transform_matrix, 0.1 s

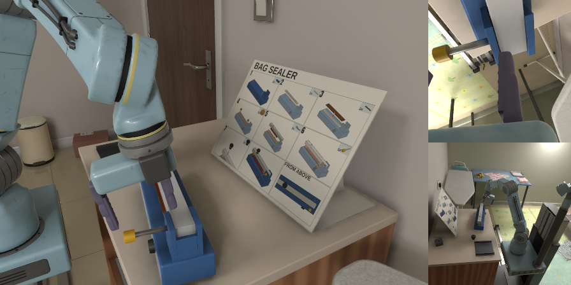R 331 -414 138, 19 -3 -98, 96 -19 19, 72. Base. Camera 210 -789 398, 43 81 -40, 88 -48 -2
matrix: 0.191 0.964 0.187 0.331 0.981 -0.189 -0.029 -0.414 0.007 0.189 -0.982 0.138; gripper: 0.072
base: 0.000 0.000 0.000

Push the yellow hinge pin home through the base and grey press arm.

matrix: 0.196 0.962 0.191 0.331 0.981 -0.194 -0.031 -0.414 0.007 0.193 -0.981 0.135
